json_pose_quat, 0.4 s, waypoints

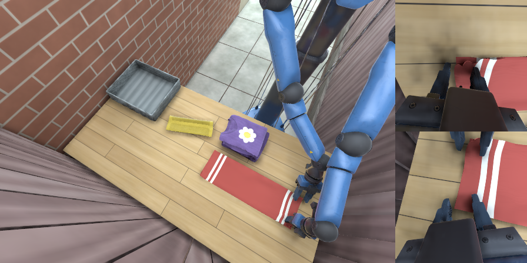R 531 275 23, 57 17 -81, 33 -94 3, 41. L 656 276 19, -2 -7 -100, -17 -98 7, 40. Base. Camera 827 -95 977, -35 -23 -91, -50 87 -3
{"right": {"position": [0.531, 0.275, 0.023], "rotation": [0.038, -0.936, -0.162, -0.309], "gripper": 0.041}, "left": {"position": [0.656, 0.276, 0.019], "rotation": [0.034, 0.996, -0.088, -0.006], "gripper": 0.040}, "base": [0.000, 0.000, 0.000]}

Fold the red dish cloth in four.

{"right": {"position": [0.531, 0.275, 0.018], "rotation": [0.045, -0.936, -0.165, -0.307]}, "left": {"position": [0.656, 0.276, 0.013]}}
